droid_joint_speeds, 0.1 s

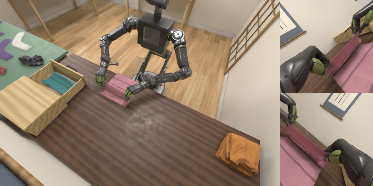R joints 53 39 -58 91 18 -27 45, 664 -129 87, 59 26 -76, 70 30 64, 0, tips 12 50 123, 23 51 126, 2 54 127, -12 47 121, -28 49 110. L joints 59 38 -65 88 25 -22 41, 663 90 92, 56 -32 -76, -66 39 -65, 0, tips 14 -41 121, 21 -47 125, 4 -45 124, -13 -46 122, -27 -48 109. Torso joints 314. Base. Camera 1072 392 886, -51 -24 -83, -49 87 5

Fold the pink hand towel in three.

[-0.40, 0.05, 0.23, 0.22, -0.33, 0.09, 0.15, 1.00, 0.000, 0.000, 0.000, 0.000, 0.000, 0.000, 0.000, 0.000, 0.000, 0.000, 0.000, 0.000, 0.000, 0.000, 0.000, -0.52, 0.06, 0.37, 0.27, -0.44, 0.11, 0.15, 1.00, 0.000, 0.000, 0.000, 0.000, 0.000, 0.000, 0.000, 0.000, 0.000, 0.000, 0.000, 0.000, 0.000, 0.000, 0.000, 0.000, 0.000, 0.000, 0.00]
